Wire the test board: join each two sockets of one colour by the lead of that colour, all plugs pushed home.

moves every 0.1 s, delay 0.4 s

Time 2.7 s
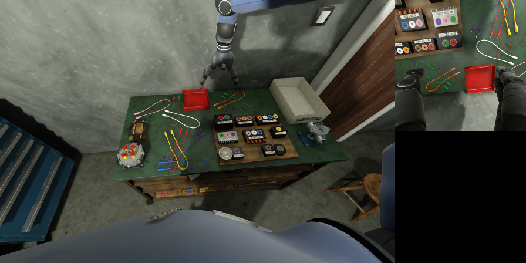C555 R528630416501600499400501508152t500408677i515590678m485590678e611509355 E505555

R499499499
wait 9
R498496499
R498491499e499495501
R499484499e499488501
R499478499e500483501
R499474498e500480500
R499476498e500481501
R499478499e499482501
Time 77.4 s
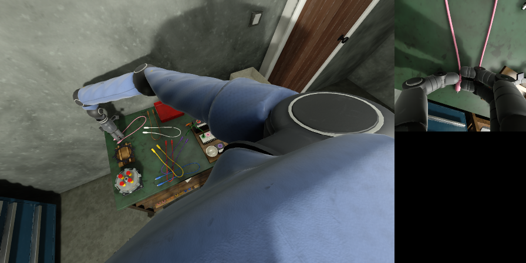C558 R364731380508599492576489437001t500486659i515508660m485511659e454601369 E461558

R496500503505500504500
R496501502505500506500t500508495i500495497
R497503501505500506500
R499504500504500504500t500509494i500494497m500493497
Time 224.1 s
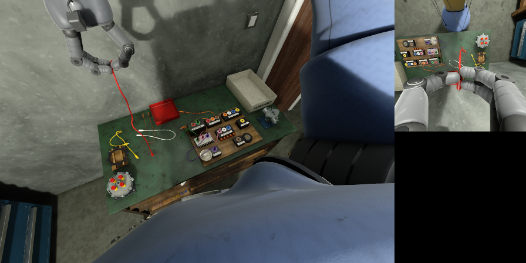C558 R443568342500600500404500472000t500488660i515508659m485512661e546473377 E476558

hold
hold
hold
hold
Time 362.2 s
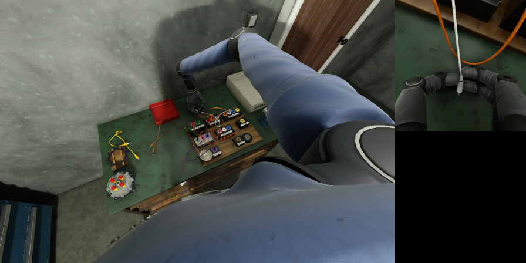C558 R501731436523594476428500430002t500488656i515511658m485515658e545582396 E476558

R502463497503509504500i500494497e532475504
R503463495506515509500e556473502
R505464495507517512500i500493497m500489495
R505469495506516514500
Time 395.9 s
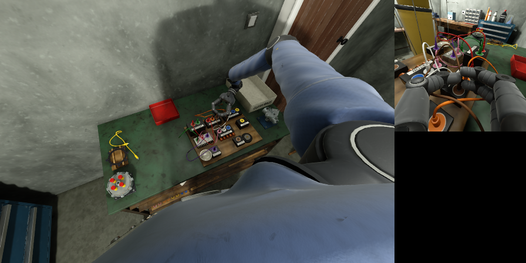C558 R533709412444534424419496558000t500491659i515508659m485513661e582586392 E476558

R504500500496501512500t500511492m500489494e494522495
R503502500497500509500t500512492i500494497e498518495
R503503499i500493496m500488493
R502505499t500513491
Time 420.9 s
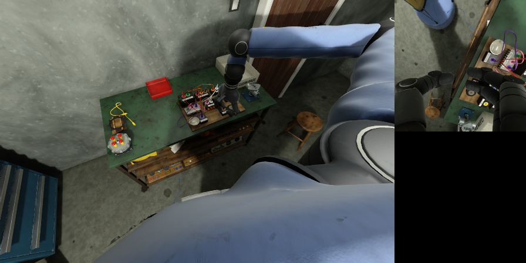C558 R538664385500600500431500572022t500476659i515521660m485521660e640562371 E476558

B458506500
B465505500
B472503500
B481502500
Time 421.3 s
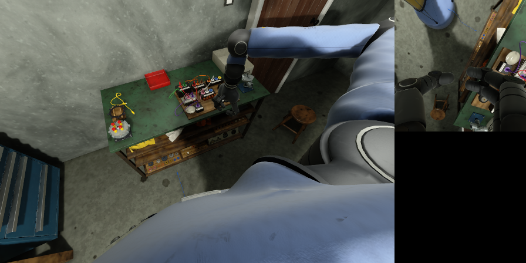C558 R537665385500600500431500572022t500476659i515521660m485521660e641562367 E476558

B490501500
hold
hold
hold
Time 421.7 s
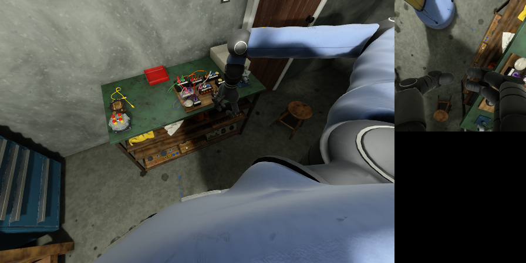C558 R537665385500600500431500572022t500476659i515521660m485521660e641562369 E476558

hold
hold
hold
hold
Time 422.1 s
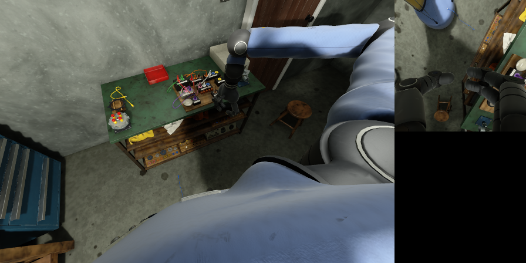C558 R538665385500600500431500572022t500476659i515521660m485521660e641562367 E476558

hold
R499499499 E503500
E519503
E547508
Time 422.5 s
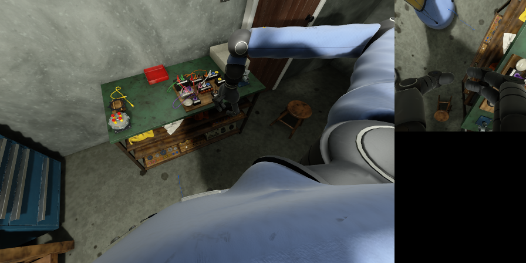C558 R538664384500600500431500572022t500476659i515521660m485521660e641562367 E476558

E574513
E584514
E571512
hold
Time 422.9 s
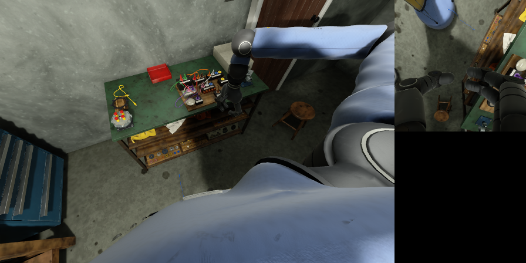C558 R544664383500600500434500575022t500476659i515521660m485521660e647562360 E479558

hold
hold
hold
hold
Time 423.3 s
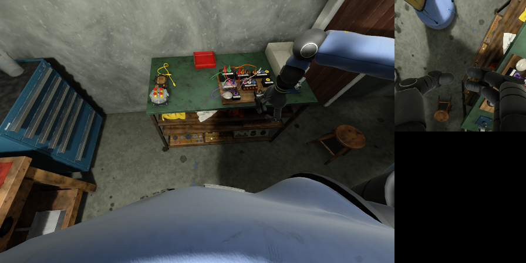C562 R590664362500600500462500592022t500476659i515521660m485521660e680561308 E498562

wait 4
R499501499
R499504499e502506496
R499507499e502510496
R499510499e502513497
R499513499e502515497
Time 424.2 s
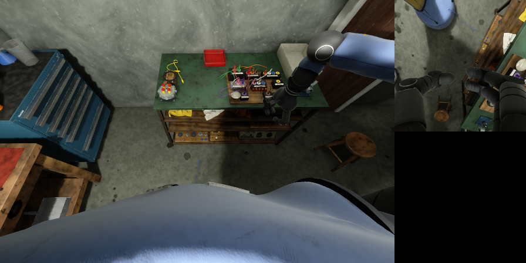C562 R595663358500600500466500594022t500476659i515521660m485521660e683561300 E500562

R499516498e501519497
R498519499e502520497
R498522499e502522497
R499525499e501525497
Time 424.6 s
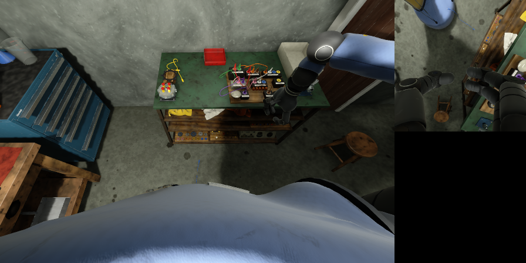C562 R595664358500600500466500594022t500476659i515521660m485521660e683562300 E500562

R499522499e501522497
R499517499e502519497
R499517499e502520496
R499517499e502520497
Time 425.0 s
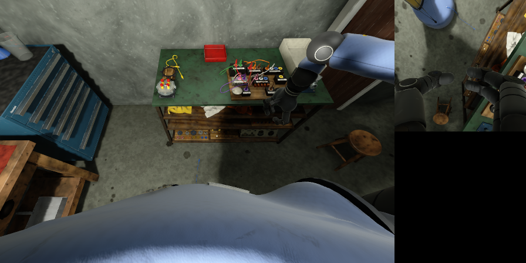C562 R595664358500600500466500594022t500476659i515521660m485521660e683561300 E500562

R499519499e502520497
R498520499e502522497
R499520499e501522497
R499516499e501519497
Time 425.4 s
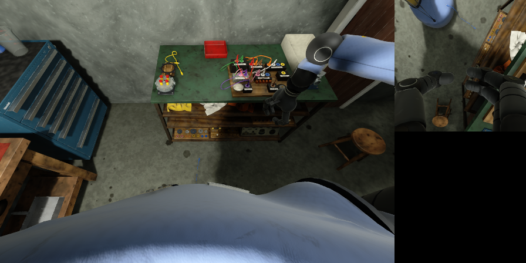C562 R595665358500600500466500594022t500476659i515521660m485521660e683562300 E500562

R499514499e502516497
R498516498e502518497
R499520499e502522497
R499521499e501523497
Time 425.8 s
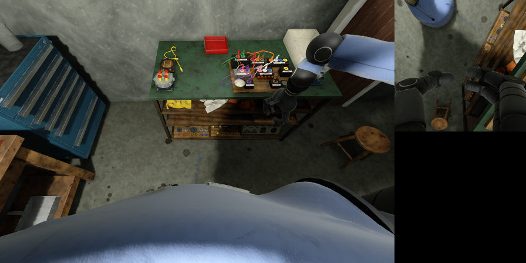C562 R595665358500600500466500594022t500476659i515521660m485521660e683562300 E500562

R499518499e502519497
R499517499e501518498
R499519499e502521497
R499521499e501524497
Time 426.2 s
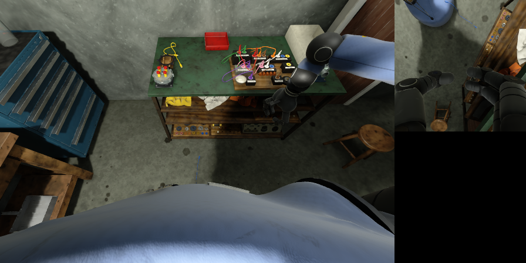C562 R595665358500600500466500594022t500476659i515521660m485521660e683561300 E500562

R499520499e501522497
R499516499e502517497
R499515499e502518497
R499518499e502522497
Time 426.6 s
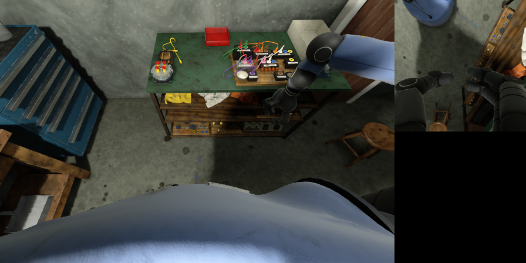C562 R595665358500600500466500594022t500476659i515521660m485521660e683561300 E500562

R499521499e501524498
R499521499e501523498
R499522499e501523498
R499522499e501524497
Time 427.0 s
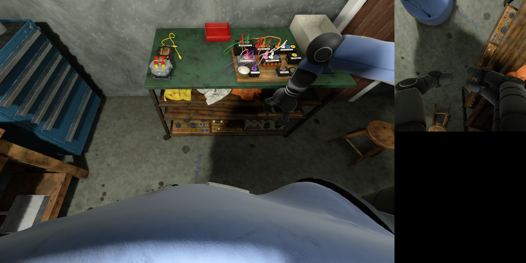C562 R595665358500600500466500594022t500476659i515521660m485521660e683561300 E500562

R499518499e501521497
R499516499e501518498
R499516499e501519498
R499519499e502521497
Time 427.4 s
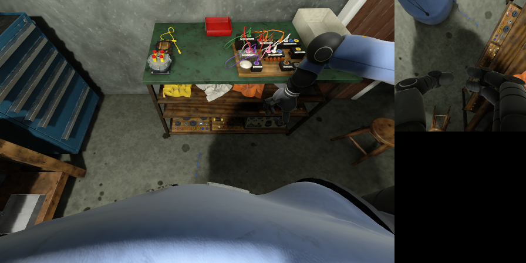C562 R595665358500600500466500594022t500476659i515521660m485521660e683563300 E500562

R499521500e501522498
R499521500e501523498
R499521499e502523497
R499521498e501523497
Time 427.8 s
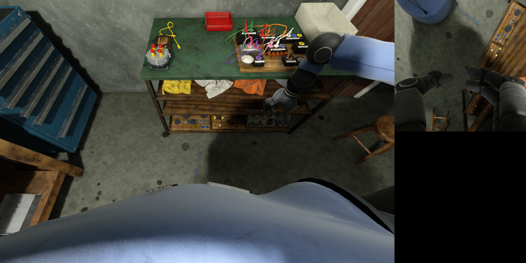C562 R595665358500600500466500594022t500476659i515521660m485521660e683562300 E500562

R499517499e501519498
R499515500e501519498
R499516499e502520497
R499515499e502520497
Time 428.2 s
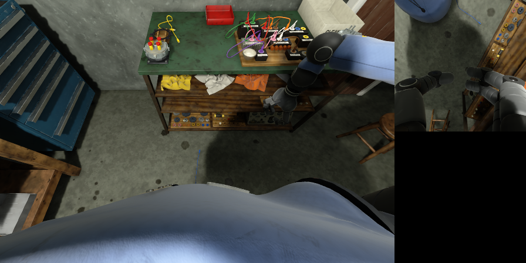C562 R595665358500600500466500594022t500476659i515521660m485521660e683563300 E500562

R499512499e501516498
R499508499e501510498
R499504500e501506498
R499502499e501504498
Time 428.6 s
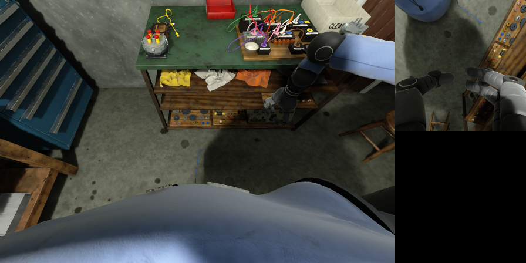C562 R595664358500600500466500594022t500476659i515521660m485521660e683561300 E500562

Re501504497
hold
hold
hold
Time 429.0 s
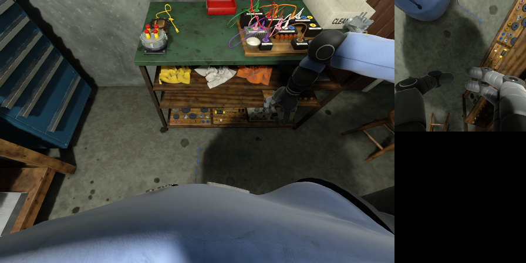C562 R595663358500600500466500594022t500476659i515521660m485521660e683561300 E500562

hold
hold
R499500500
R499503500e502503497
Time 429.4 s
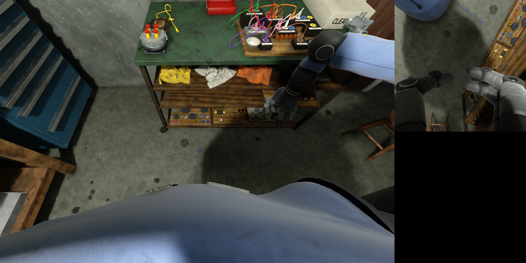C562 R595663358500600500466500594022t500476659i515521660m485521660e683562300 E500562

R500506499e501507498
R500509499e501511498
R499511499e501514498
R499514500e501516498
R499518499e501520498
R499520499e502522497
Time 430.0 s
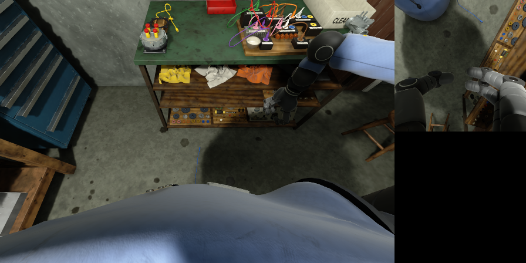C562 R595664358500600500466500594022t500476659i515521660m485521660e684562300 E500562

R499523499e502524497
R499525500e501525498
R499525500e501525498
R500523499e501524498
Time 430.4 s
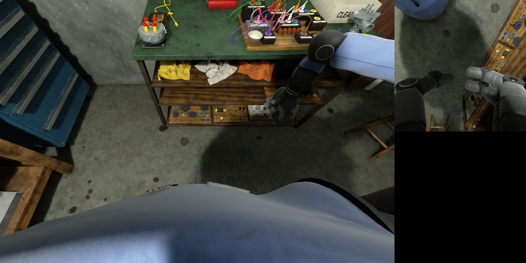C562 R595663358500600500466500594022t500476659i515521660m485521660e684561300 E500562

R500521499e501523497
R499517499e501520498
R499516499e501519498
R499518500e501521498
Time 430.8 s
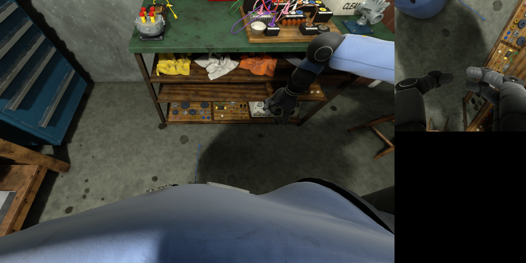C562 R595665358500600500466500594022t500476659i515521660m485521660e683562301 E500562

R499519499e501521498
R499519499e501521498
R500520500e501521498
R500520500e501522498
